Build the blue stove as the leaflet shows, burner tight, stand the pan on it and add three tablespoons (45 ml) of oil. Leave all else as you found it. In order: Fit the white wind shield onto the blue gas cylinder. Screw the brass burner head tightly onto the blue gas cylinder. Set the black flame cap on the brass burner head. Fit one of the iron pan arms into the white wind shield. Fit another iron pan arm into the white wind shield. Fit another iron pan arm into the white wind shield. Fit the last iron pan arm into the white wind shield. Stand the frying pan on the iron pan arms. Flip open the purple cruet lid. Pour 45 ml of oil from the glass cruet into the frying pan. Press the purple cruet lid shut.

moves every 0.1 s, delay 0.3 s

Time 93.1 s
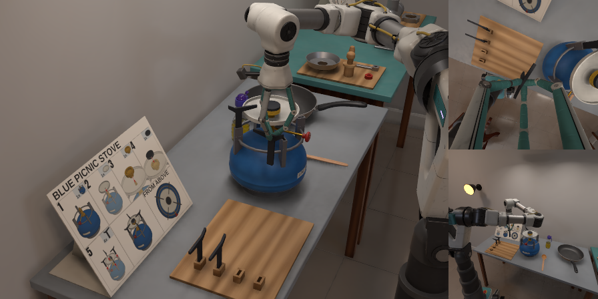C532 R533696584500600500560500580001t500492699i503505699m496505698e599641637

R520496547501524499500
R513507531501512500500
R507514515
R503515505
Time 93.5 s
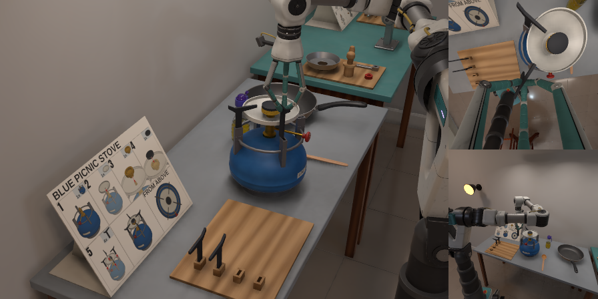C532 R542690607500600500592500539001t500492699i503505699m496505698e622629640

R501509500
hold
hold
R501499498
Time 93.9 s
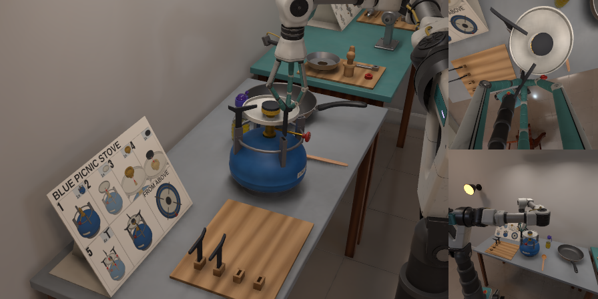C532 R544694613500600500594500533001t500492699i503505699m496505698e629625639

hold
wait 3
R500498498
hold
hold
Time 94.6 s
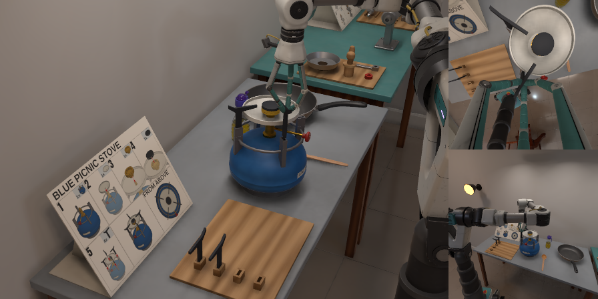C532 R544695613500600500594500533001t500492699i503505699m496505698e629625639

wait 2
R501500500499499500500
R502502501499499501500
R502505501499499501500
R502505500
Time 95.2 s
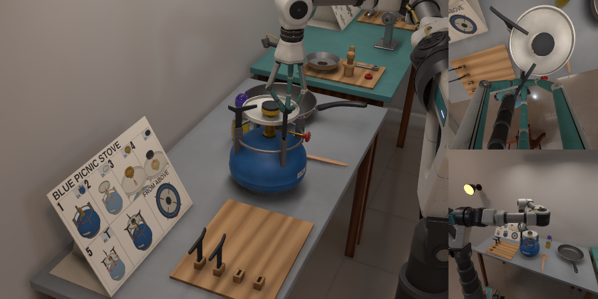C532 R544695613500600500594500533001t500492699i503505699m496505698e629625639

R501506499
R500505499
R500506498
R500505498
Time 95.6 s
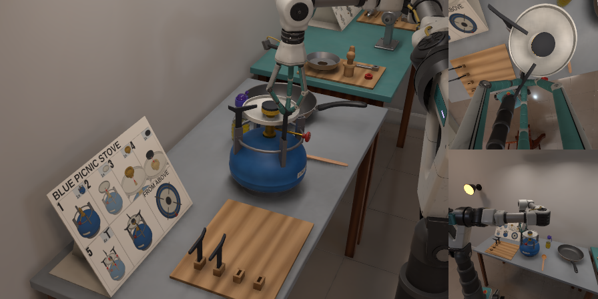C532 R544697614499600499594501534001t500492699i503505699m496505698e630624639

R501506498
R501506498
R501506499
R501505499
